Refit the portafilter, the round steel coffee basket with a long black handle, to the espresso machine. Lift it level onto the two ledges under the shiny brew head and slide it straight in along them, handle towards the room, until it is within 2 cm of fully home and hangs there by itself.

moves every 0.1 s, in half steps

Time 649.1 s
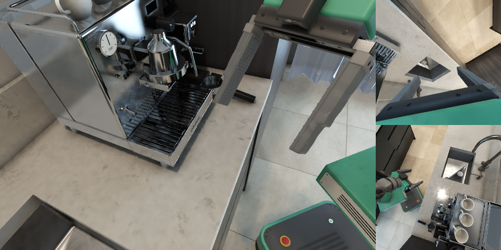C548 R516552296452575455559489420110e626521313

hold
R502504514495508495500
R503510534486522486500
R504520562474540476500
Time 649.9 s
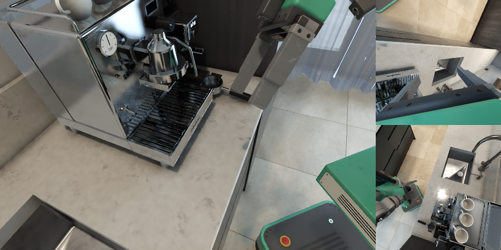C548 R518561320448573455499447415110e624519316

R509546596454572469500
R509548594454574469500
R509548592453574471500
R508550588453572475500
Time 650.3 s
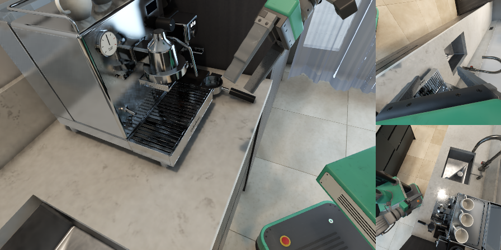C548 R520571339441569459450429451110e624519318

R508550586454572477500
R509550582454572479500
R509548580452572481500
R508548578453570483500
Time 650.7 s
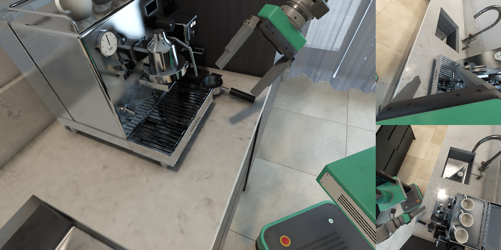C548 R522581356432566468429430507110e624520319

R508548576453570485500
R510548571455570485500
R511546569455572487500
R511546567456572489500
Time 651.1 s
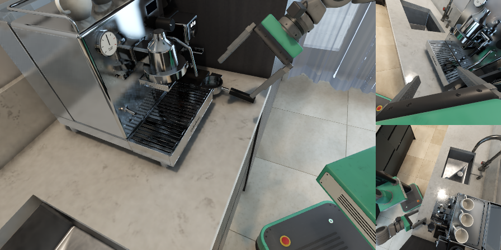C548 R524591370426564482441448562110e625520320

R508546564458570491500
R510544561460570492500
R510542559461572494500
R511540555465570498500
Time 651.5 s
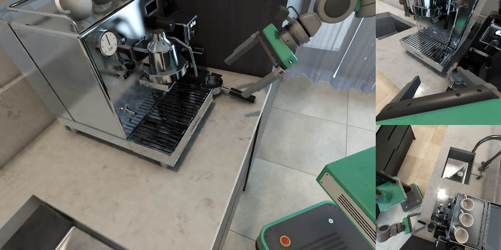C548 R526600383424565501478474594110e626520318

R511540553467570499500
R510540551469570499500
R512536549474570500500
R511530541480560501500
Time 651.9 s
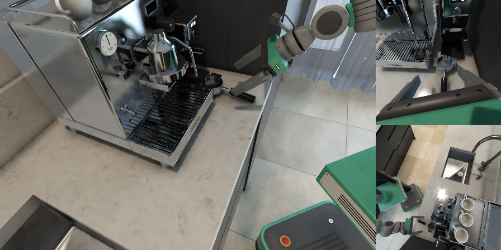C548 R528608393430567523526495596110e627520315

R509520529486546502500
R505514519492530501500
R502508512498518500500
R501504504500508500500
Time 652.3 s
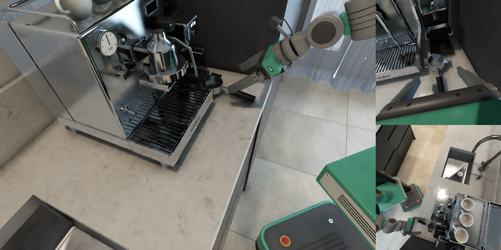C548 R529611397434568532544500590110e627520314

hold
hold
R498500500500500500500
hold
R500500500
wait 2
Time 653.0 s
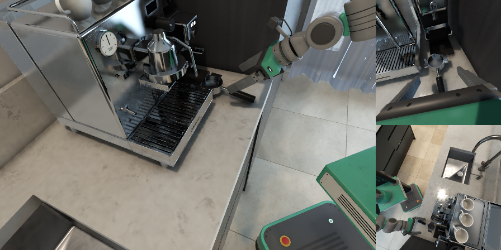C548 R529611397434568533544500590110e627520314

hold
R483522505500500500460
R467546511500500500460
R458568515500498500460
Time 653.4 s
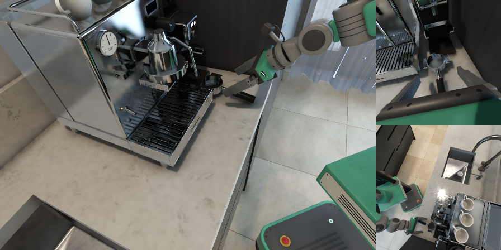C548 R525617398435568532544500590105e624521318

R460570515
R472556513500500500460
R483538509500500500460
R492518503500500502460
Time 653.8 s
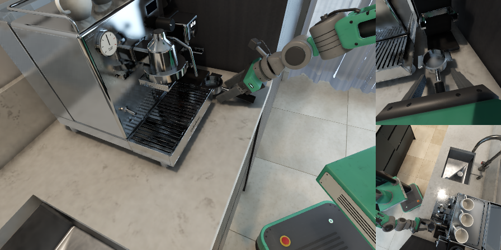C548 R520626400435569532544500590073e617524326

R498508500500500502460
R500502500500500500460
R500500500500500500460
R500498500500500500460
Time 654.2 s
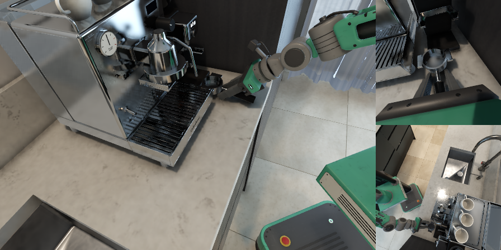C548 R519627400434568532544500590034e616525327

R500500500500500500462
hold
hold
hold
R500490500
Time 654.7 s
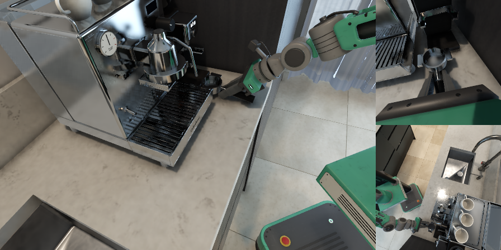C548 R519627400434568532544500590025e616525327

R502480500
R505458495500502500500
R511436490500506500500
R517414481500514498500
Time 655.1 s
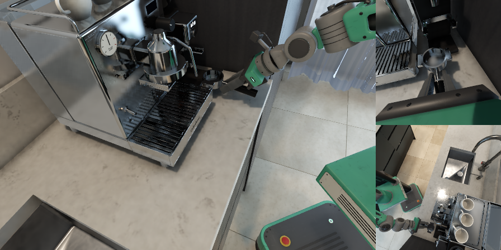C548 R521619399437570533546500589025e619522323

R521402468497520494500
R521398454497522494500
R519404444497520496500
R515414433500514498500
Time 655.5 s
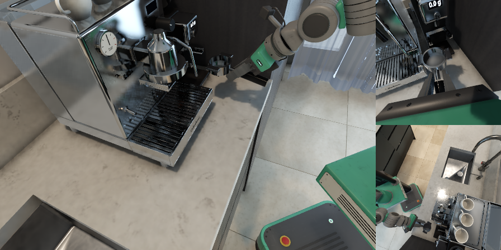C548 R525600389445573540559500581025e631518310

R510420423
R500432413500500502500
R489440405500494502500
R474456401500490502500
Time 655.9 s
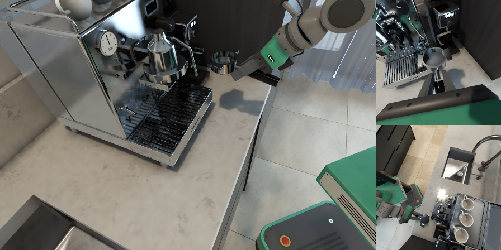C548 R525588371445573540558499581025e643517305

R462466403500490502500
R461480419500492502500
R466488443
R478494467
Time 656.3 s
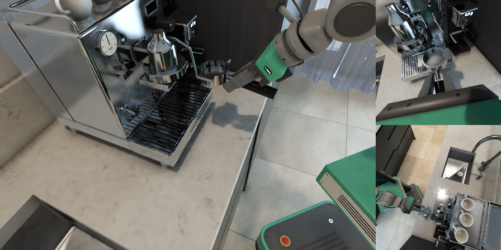C548 R517585357443573537555500584025e644517308

R487494484
R495496495
hold
hold
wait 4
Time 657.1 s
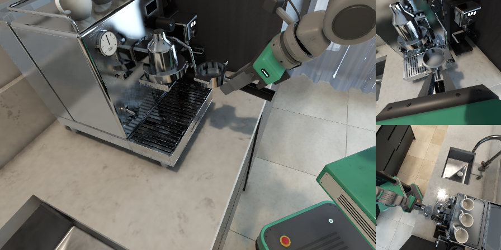C548 R516584356443573537555500584025e643517309

R483498484503500506500
R465498471505500507500
R456498469
R456498477
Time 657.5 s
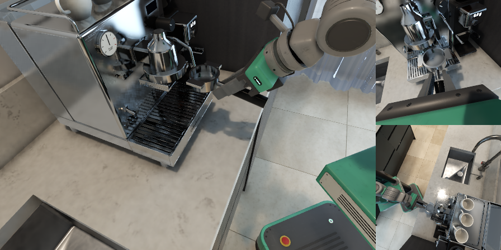C548 R512584352442571539555500584025e639516311

R459494486501500504500
R461492496
R467492499502500502500
R474494502504498499500
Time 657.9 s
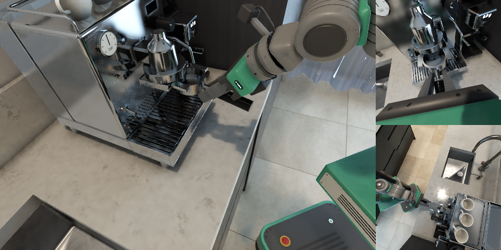C548 R503584350442571539555500583025e631515311

R477496506
R479496509
R487496508
R494496503501500504500
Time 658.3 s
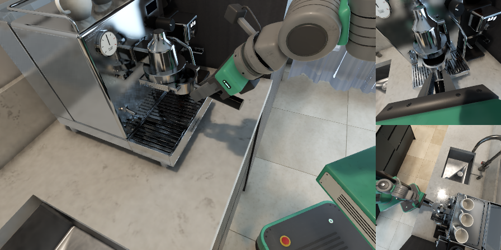C548 R499584352442571539555498584025e627515312

hold
R502496500
hold
R495496505500496502500
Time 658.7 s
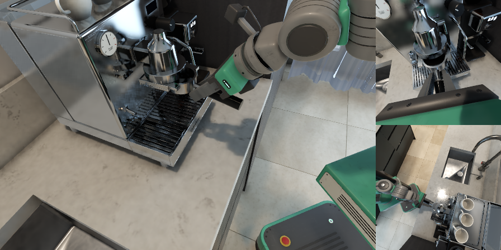C548 R498584352441571539554499584025e627515312

R484496515500490502500
R473496523500484502500
R470498525500484502500
R471498523500488502500
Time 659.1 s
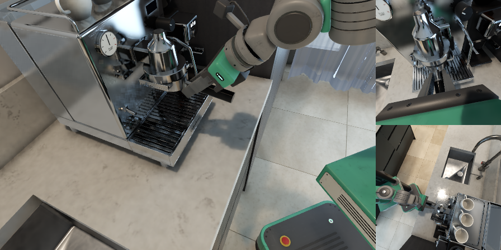C548 R493584356437571532546500589025e624515312

R474498516
R481496509
hold
hold
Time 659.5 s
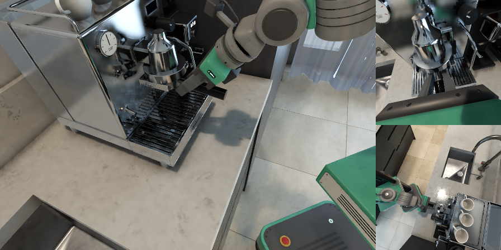C548 R490584358437571531544500590025e620516313

hold
hold
R500500500500500500533
hold
hold
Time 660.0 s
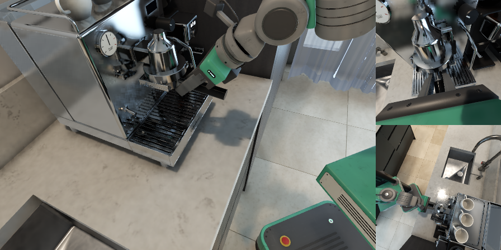C548 R490584358437571531544500590025e620516313

hold
hold
hold
hold
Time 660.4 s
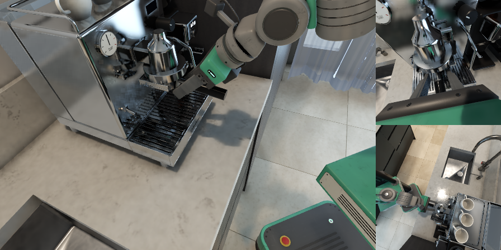C548 R490584358437571532544500590053e621516313

hold
R504498499
R513484494
R526468488
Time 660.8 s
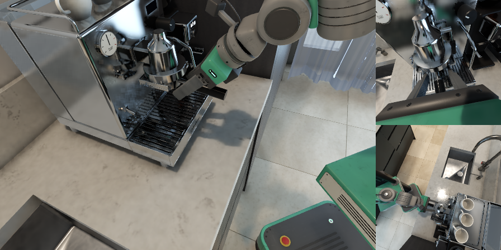C548 R490584358437571532544500590058e622515313

R543444479
R554430473
R560418472
R556420473
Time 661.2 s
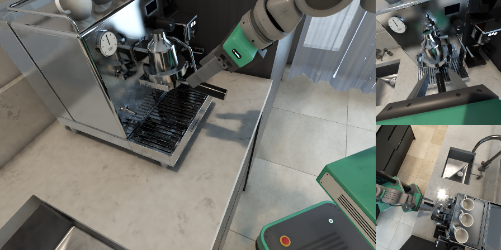C548 R501570352436570532544500590058e634514311

R545432479
R532450485
R517472491
hold
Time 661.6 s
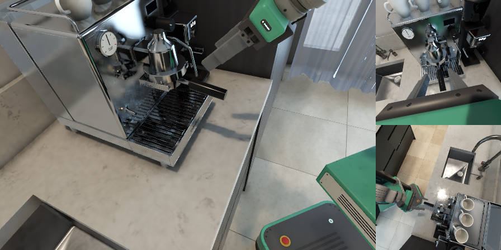C548 R508559349437571531544500590058e642514310

hold
R500500502
hold
hold
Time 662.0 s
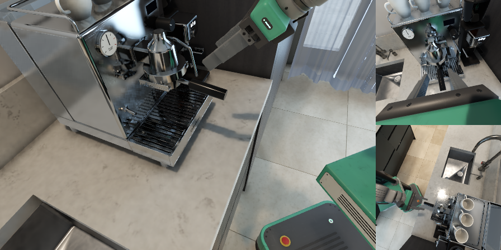C548 R508559349437571531544500590058e642514310

R500500500
hold
hold
hold
